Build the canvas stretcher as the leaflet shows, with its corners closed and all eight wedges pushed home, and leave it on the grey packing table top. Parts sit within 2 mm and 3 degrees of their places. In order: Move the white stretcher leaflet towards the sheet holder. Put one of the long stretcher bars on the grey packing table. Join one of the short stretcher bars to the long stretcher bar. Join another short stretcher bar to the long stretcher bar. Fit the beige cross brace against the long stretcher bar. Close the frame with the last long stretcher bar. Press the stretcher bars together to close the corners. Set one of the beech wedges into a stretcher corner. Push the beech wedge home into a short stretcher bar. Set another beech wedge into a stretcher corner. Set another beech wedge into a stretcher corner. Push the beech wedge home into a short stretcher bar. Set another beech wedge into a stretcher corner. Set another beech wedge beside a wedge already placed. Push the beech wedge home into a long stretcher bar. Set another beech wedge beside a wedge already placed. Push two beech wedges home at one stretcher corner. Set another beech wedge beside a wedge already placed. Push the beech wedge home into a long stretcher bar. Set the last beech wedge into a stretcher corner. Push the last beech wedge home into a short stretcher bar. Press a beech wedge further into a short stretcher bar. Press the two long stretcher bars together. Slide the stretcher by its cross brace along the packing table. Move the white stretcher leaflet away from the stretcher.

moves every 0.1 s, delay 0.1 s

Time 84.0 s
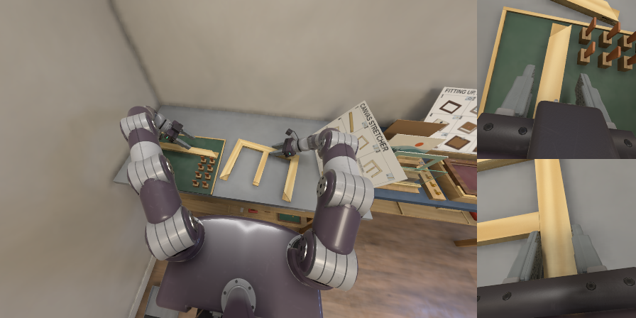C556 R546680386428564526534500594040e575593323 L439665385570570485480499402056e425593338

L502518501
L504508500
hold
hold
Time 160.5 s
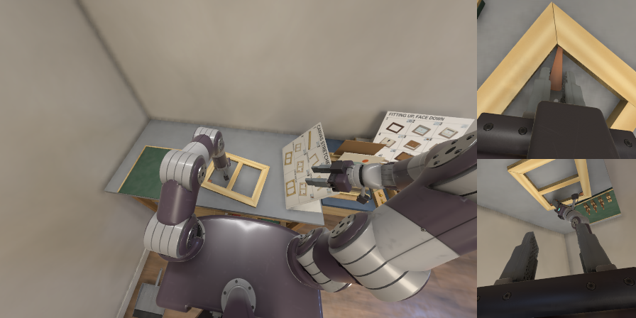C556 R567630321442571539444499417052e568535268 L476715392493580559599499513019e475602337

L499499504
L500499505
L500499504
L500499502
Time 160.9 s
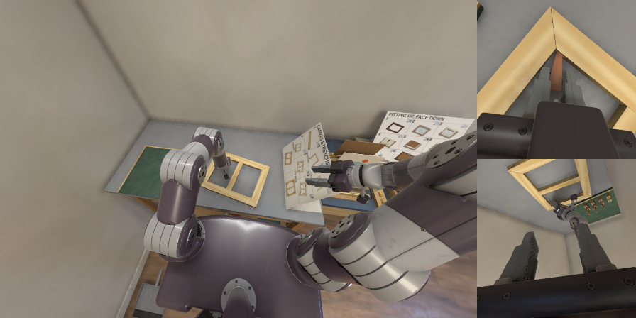C556 R567630321442571539444499417052e568535268 L476715394493580559599499513019e475603338

hold
hold
hold
L500499499501500500510
L500499499500500500503
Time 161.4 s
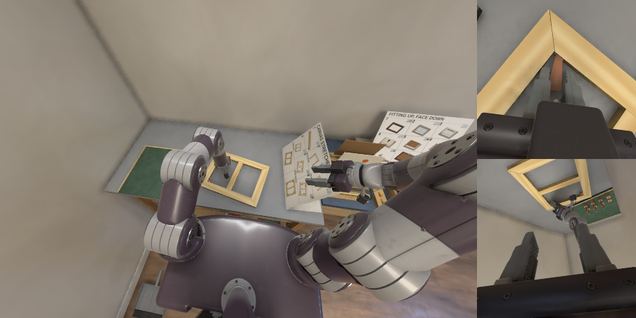C556 R567630321442571539444499417052e568535268 L476715394493580560599499513021e475603338

L500497499500500500500
L499494499
L499491498
L499488496
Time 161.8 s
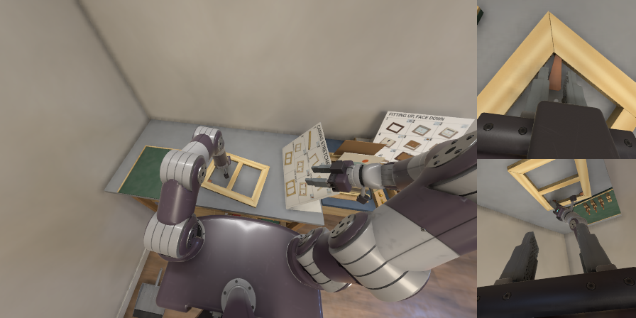C556 R567630321442571539444499417052e568535268 L476713394493580560599499513022e474601337

L500489497500495497500
L500494499501485491500
L500498499502476486500
L500500500503470483500
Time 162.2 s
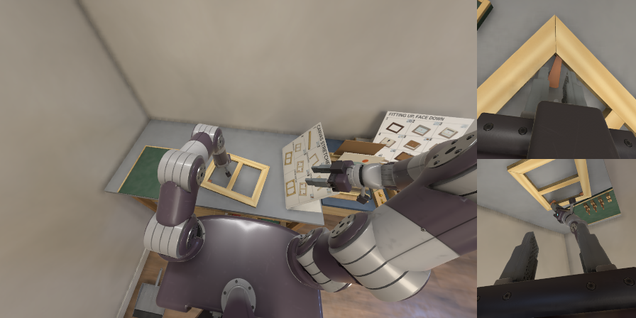C556 R567630321442571539444499417052e568535268 L476710393491580559594487533022e476598336

L500500500503468482520
L499499499502467481500
L500499499502467481500
L500500500503467481500
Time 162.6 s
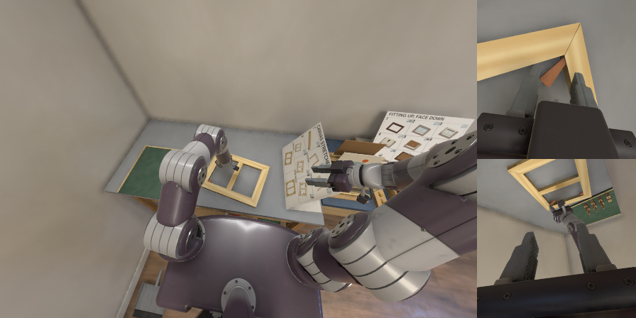C556 R567630321442571539444499417052e568535268 L476710394485582556560463571042e477599336

L500500499503467481500
L500499499503467481500
L500499500503468482500
L500500499502470483500
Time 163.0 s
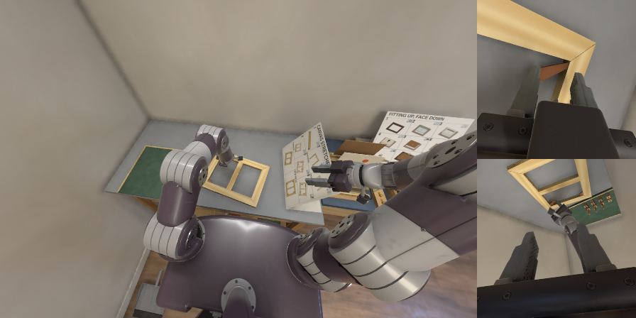C556 R567630321442571539444499417052e568535268 L477710394482584551506449586042e478599336

L500500499502474485500
L500499499502480488500
L500499499501487492500
L500499500501494497500
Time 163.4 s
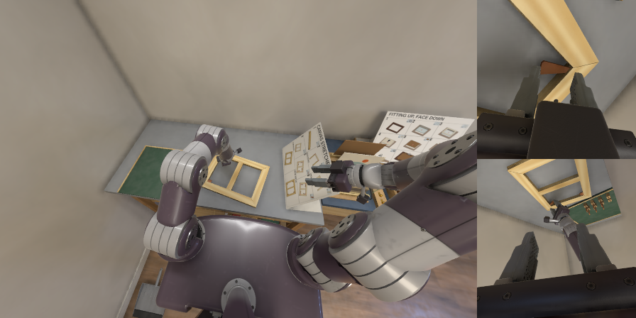C556 R567630321442571539444499417052e568535268 L477711394483587547470450581042e478599336

hold
hold
hold
L499502499
L499505498500501499500
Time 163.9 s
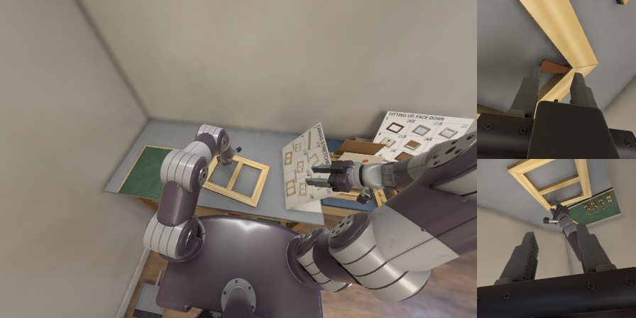C556 R567630321442571539444499417052e568535268 L477711394482586547469450580042e478599336

L499506498
L500506499500501500500
L499505500
L498503501
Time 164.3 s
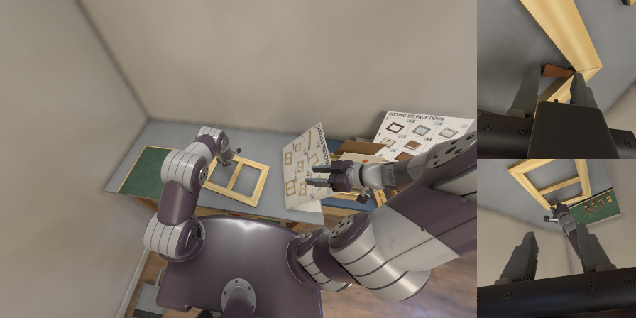C556 R567630321442571539444499417052e568535268 L477714394483586547470450581042e478602336

L497501502
L496499502
L494499502
L494499503
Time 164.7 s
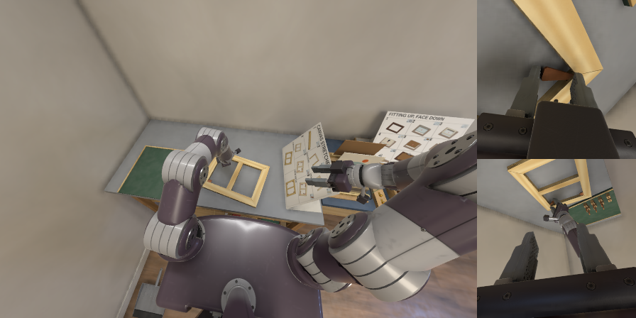C556 R567630321442571539444499417052e568535268 L476714395483587547470450581042e476603337

L494499504
L495498506
L497499506
L498498506
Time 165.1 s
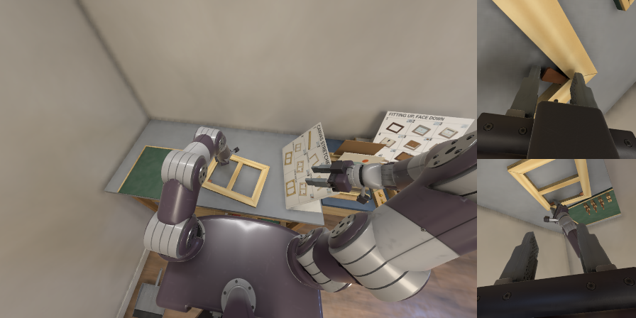C556 R567630321442571539444499417052e568535268 L474714397483587547470450581042e475603338

L499499505
L500498505
L500499504
L500499502
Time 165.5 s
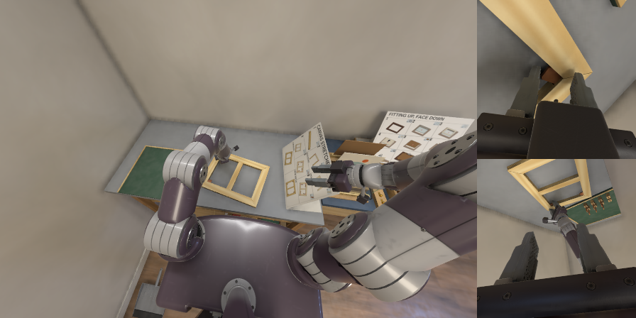C556 R567630321442571539444499417052e568535268 L473714400483586547470450581042e475603340

hold
hold
L501499496
L502498492
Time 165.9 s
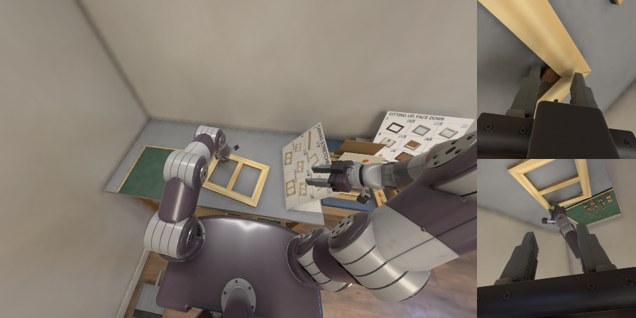C556 R567630321442571539444499417052e568535268 L474714400483586547470450581042e475603339

L502494491
L502492491
L501494493
hold
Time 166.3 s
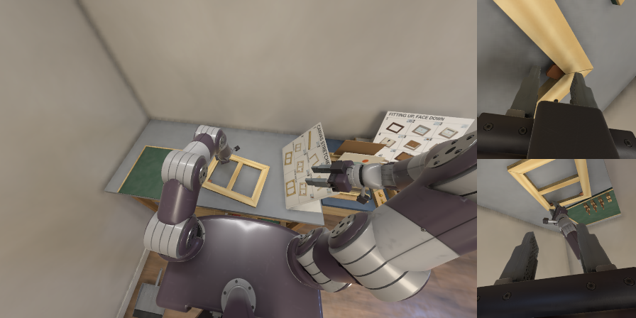C556 R567630321442571539444499417052e568535268 L475712397483586548470450581042e476600338

L499500499
hold
L499498499
L500493499
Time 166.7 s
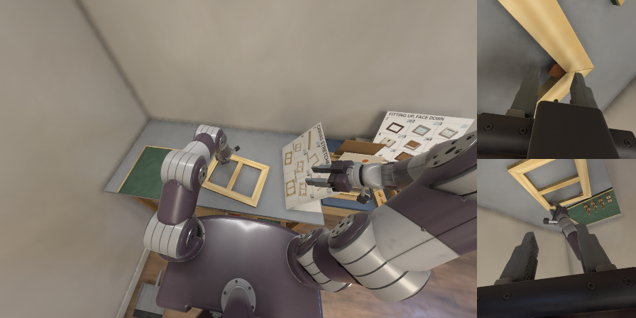C556 R567630321442571539444499417052e568535268 L475712397483586547470450581042e476600337

L500487499
L499480499
L497476497501499499500
L490473489503496497500
